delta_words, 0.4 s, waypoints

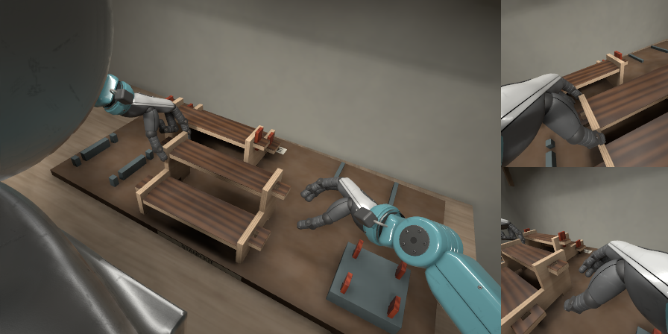R 145 441 407, -72 64 26, 23 -14 96, 54, tips 15 5 126, 21 72 125, 4 75 125. L -131 424 551, 41 88 -23, -48 -1 -88, 46, tips 15 -4 124, 16 -84 125, 7 -45 62. Camera 547, 5 65 76, 100 -8 0

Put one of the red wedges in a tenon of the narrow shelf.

R right 27 near 18 tipaway 1 ccw 21 tipright 23 close 11t500509499i500498501m500496501 L left 1 down 6 tipaway 0 close 15t500470497i502528495m500500500
